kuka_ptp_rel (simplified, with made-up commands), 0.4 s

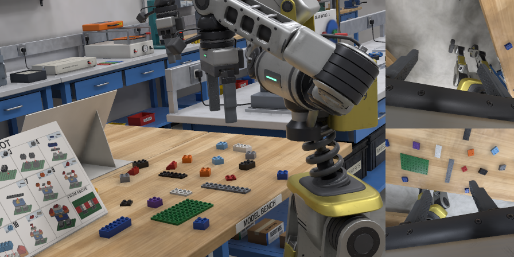R joints 21 123 0 104 -49 106 -144, 270 -418 404, -9 5 -100, -39 -92 -1, 70. L joints 127 69 -88 117 -59 115 -124, 311 290 380, 0 0 -100, 0 -100 0, 110. Torso joints 477. Base. Camera 594 1448 628, -18 -96 -23, -97 21 -8

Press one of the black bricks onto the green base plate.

R: PTP_REL {A1 21.63, A2 4.42, A3 -31.35, A4 10.47, A5 -7.08, A6 -11.04, A7 -0.03}
L: PTP_REL {A1 -0.08, A2 0.07, A3 -0.05, A4 0.11, A5 -0.08, A6 -0.10, A7 -0.01}
SET_torso({t1 0.8})
